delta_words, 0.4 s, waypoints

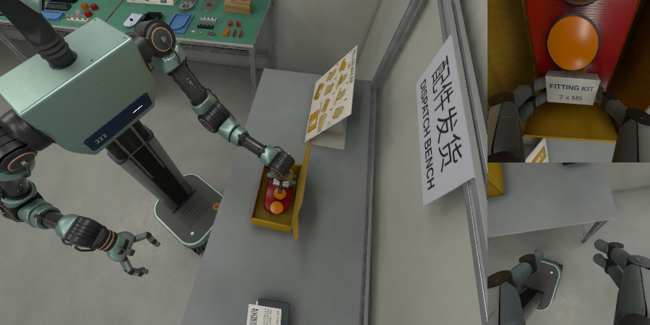R -400 865 116, 47 87 -18, -35 0 -94, 72, tips 0 -45 145, 12 44 147, -12 44 147. L 83 1014 447, 7 98 16, -97 3 24, 65, tips 0 45 145, 12 -37 147, -12 -37 146. Base. Camera 1076, -8 88 47, 100 9 0

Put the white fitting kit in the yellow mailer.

R right 0 tipaway 0 open 1t500500500i500500500m500500500 L right 1 away 2 open 4t500503500i500497500m500497500 B500500500
